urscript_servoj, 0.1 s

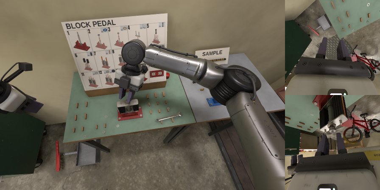R joints 81 18 -78 88 111 -91 103, 475 18 172, -43 28 -85, -53 -85 -1, 24. L joints 90 70 -83 115 92 -87 5, 471 346 203, 13 -11 -99, -65 -76 0, 31. Torso joints 271. Base. Head -8 60. Camera 226 -9 604, 49 -7 -87, -14 -99 0
servoj([1.4111, 0.3104, -1.3674, 1.5301, 1.9449, -1.5935, 1.7978]) # right
rq_move(190) # right
servoj([1.5737, 1.2135, -1.4456, 2.0077, 1.6092, -1.5145, 0.0953]) # left
rq_move(171) # left
set_torso([0.271])
set_base([0.000, 0.000, 0.0000])
set_head([-0.1444, 1.0492])

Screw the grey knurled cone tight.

servoj([1.4635, 0.2065, -1.4311, 1.4266, 1.9360, -1.7735, 1.3972]) # right
servoj([1.5714, 1.2137, -1.4467, 2.0082, 1.6078, -1.5113, 0.0953]) # left
set_torso([0.273])
